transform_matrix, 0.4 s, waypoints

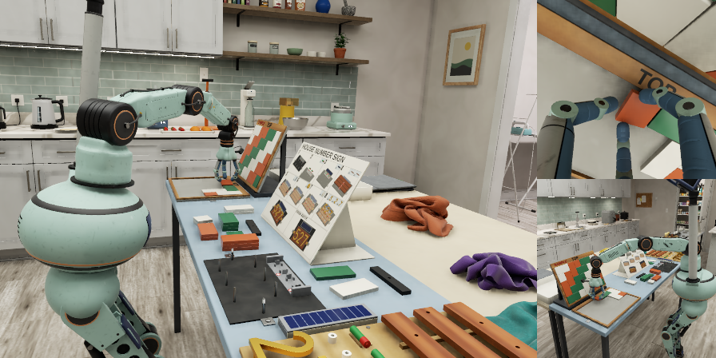R 488 512 843, 1 9 -100, -13 -99 -9, 38, tips 0 -20 143, 28 10 145, -29 11 145. Base. Camera -75 -1190 1232, 41 89 -21, 91 -41 3
matrix: 0.992 -0.126 0.008 0.488 -0.126 -0.988 0.091 0.512 -0.004 -0.091 -0.996 0.843; gripper: 0.038; thumb: 0.000 -0.020 0.143; index: 0.028 0.010 0.145; middle: -0.029 0.011 0.145
base: 0.000 0.000 0.000

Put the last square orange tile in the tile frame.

matrix: 0.992 -0.126 0.008 0.491 -0.127 -0.988 0.091 0.508 -0.004 -0.092 -0.996 0.834; gripper: 0.023; index: 0.013 0.008 0.141; middle: -0.014 0.008 0.141
